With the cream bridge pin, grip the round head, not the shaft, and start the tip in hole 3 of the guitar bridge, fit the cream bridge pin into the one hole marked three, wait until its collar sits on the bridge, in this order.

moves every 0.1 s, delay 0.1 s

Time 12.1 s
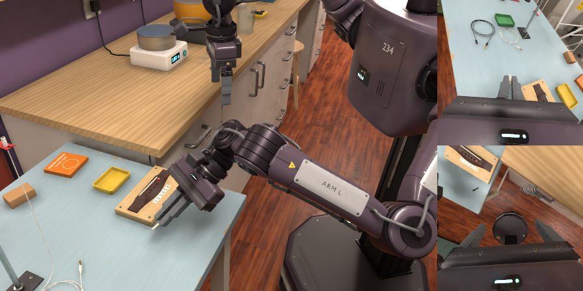C536 R501601446500600500480500598110e546526508 L470636374434566466436473572006e580624361

L498495511513487497500
L498495511513488497500
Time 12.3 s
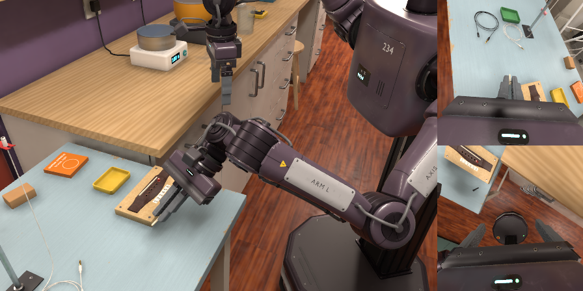C536 R501601446500600500480500598110e546526508 L469635376438571467429467562006e576627370

L498495512513488498500
L498496513513488498500
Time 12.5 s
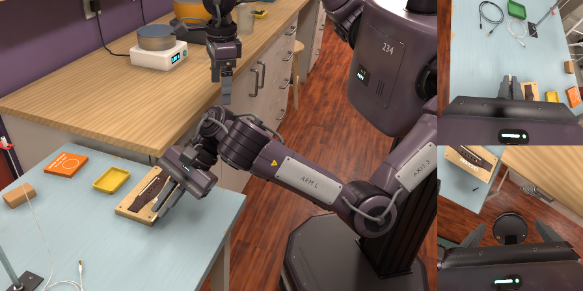C536 R501601446500600500480500598110e546526508 L469634379443576469422463551006e572629379

L497497513513488497500
L497497513513488497500
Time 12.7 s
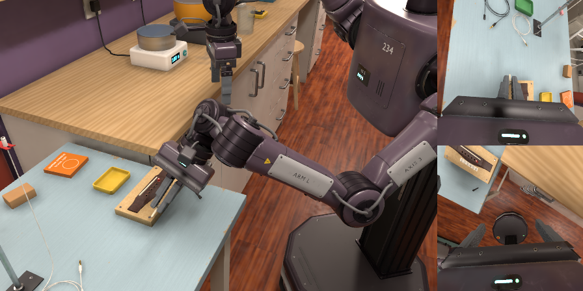C536 R501601446500600500480500598110e546525508 L468634381447580472417459539006e569629386

L497497514513488498500
L497497514513487498500
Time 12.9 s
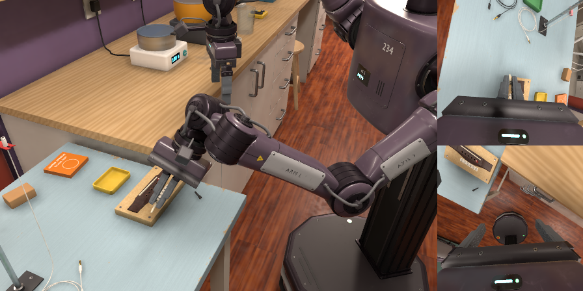C536 R501601447500600500480500598110e546525508 L467633384452584476413458527006e566627391

L497498514513488497500
L498499514513488497500
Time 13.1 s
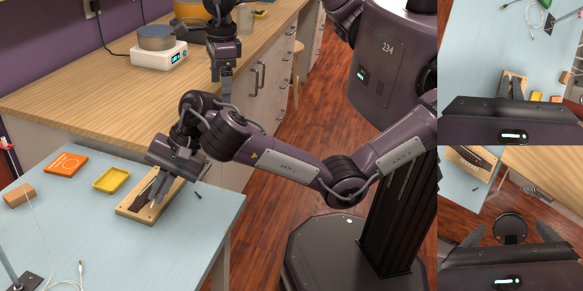C536 R501601447500600500480500598110e546525508 L466633387456587480410458514006e564626395

L498499514513488498500
L497500514513488498500
